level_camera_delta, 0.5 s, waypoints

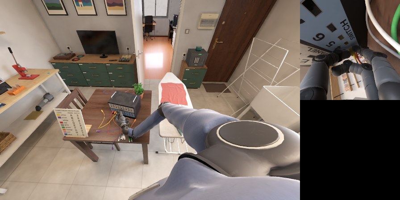R -363 911 745, -53 6 85, -46 82 -34, 0, tips 0 -9 166, 15 15 176, -15 -25 119. Base. Camera 1731, 0 69 72, 100 0 0

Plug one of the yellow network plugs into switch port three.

R500500506t500509495i500485495m500500500 B500500500
